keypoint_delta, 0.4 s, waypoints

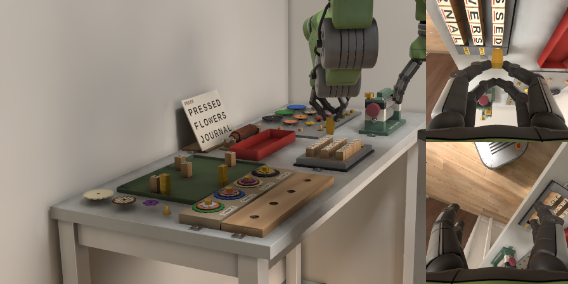R 516 321 1711, 0 100 0, -100 0 5, 126, tips 18 -74 147, 18 74 147, -18 74 147, -18 -74 147. L 315 394 1901, 17 94 29, -87 0 49, 14, tips 18 15 147, 18 -15 147, -18 -6 145, -18 4 146. Base. Camera 497, -1 24 97, 100 3 0

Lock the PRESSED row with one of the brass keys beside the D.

R500500500 L500506499512500492488500506t500486494i500521491m500517491r500483490 B500500500
